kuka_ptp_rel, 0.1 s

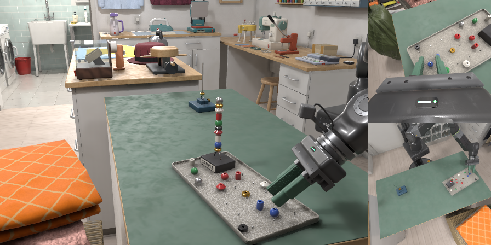R joints -38 63 71 -64 45 -68, 712 295 56, 63 -32 -71, -45 -89 0, 30. Torso joints 434. Base. Camera 1128 736 407, -42 -84 -34, -89 45 0

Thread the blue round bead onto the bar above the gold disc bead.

PTP_REL {A1 0.08, A2 0.40, A3 0.08, A4 -0.46, A5 -0.26, A6 0.57}
